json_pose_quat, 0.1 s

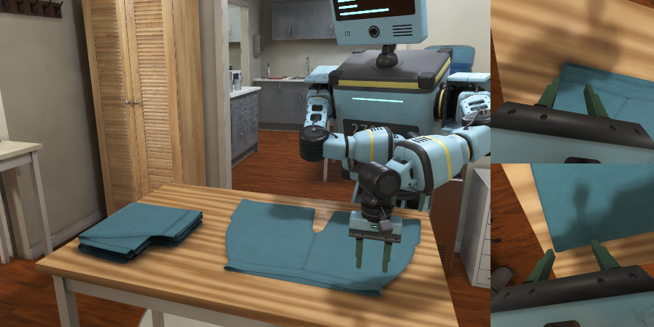R 184 142 63, -4 -2 -100, 33 -94 1, 70. L 618 193 70, 0 0 -100, 33 -94 0, 47. Base. Camera 1426 471 551, -75 -61 -28, -63 78 -1
{"right": {"position": [0.184, 0.142, 0.063], "rotation": [0.007, 0.985, 0.169, -0.020], "gripper": 0.070}, "left": {"position": [0.618, 0.193, 0.070], "rotation": [0.002, -0.986, -0.169, -0.003], "gripper": 0.047}, "base": [0.000, 0.000, 0.000]}

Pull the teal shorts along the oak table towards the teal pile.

{"right": {"position": [0.181, 0.145, 0.058], "rotation": [0.007, 0.985, 0.169, -0.013], "gripper": 0.056}, "left": {"position": [0.618, 0.193, 0.065], "rotation": [0.001, -0.986, -0.169, -0.004]}}
